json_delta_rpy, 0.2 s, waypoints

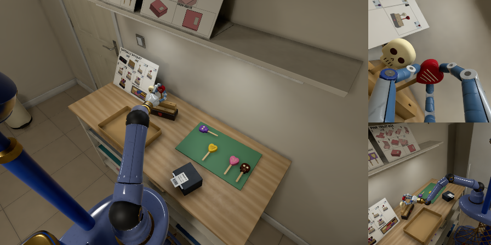R 675 484 211, 94 34 1, 29 -82 49, 44, tips 0 -30 146, 27 16 146, -25 15 146. Base. Camera 12 -321 1026, 50 46 -74, 67 -74 -1

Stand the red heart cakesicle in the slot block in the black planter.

{"arm": {"position": {"x": 0.1, "y": 0.2, "z": -5.3}, "grip": 0.21, "thumb": {"thumb_x": 0.0, "thumb_y": 9.9, "thumb_z": -3.4}, "index": {"index_x": -14.9, "index_y": -7.4, "index_z": -5.1}, "middle": {"middle_x": 14.6, "middle_y": -7.4, "middle_z": -5.2}}, "base": {"forward": 0.0, "left": -0.1, "turn_left": 0.0}}
